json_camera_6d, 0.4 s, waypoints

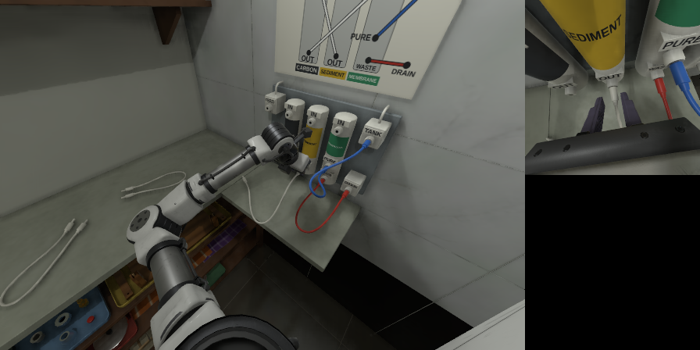R 122 -20 667, 38 31 87, 78 41 -48, 30. Base. Head -19 41. Camera 553, 0 -75 -66
{"arm": {"position": [0.122, -0.020, 0.667], "rotation": [0.505, -0.859, 0.087, 0.775, 0.407, -0.483], "gripper": 0.030}, "base": [0.000, 0.000, 0.000], "head": [-0.324, 0.716]}

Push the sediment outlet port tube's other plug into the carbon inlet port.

{"arm": {"position": [0.063, -0.028, 0.669], "rotation": [0.278, -0.943, 0.185, 0.936, 0.222, -0.272], "gripper": 0.030}, "base": [0.000, 0.000, 0.000], "head": [-0.326, 0.717]}
